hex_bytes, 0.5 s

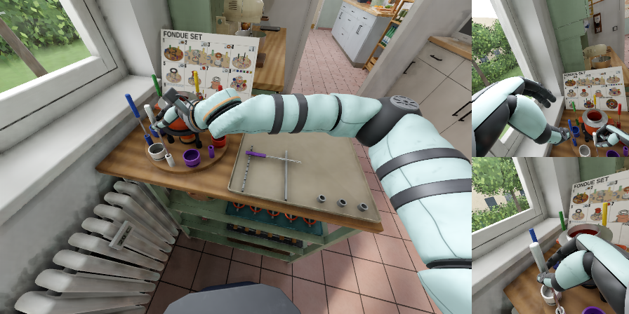R -188 243 311, -86 50 -14, -16 1 99, 1, tips 13 29 104, 13 50 105, 5 37 53. L -255 -60 172, 38 83 40, 42 23 -88, 45, tips 12 -10 104, 20 -67 105, 6 -68 105. Base. Head -6 36. Camera 426, 2 76 65, 100 -3 0

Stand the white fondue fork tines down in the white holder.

7087FA87D800800800FFF800800800800800800800800800800800800800800800716800800800800800800800800800800800800800800
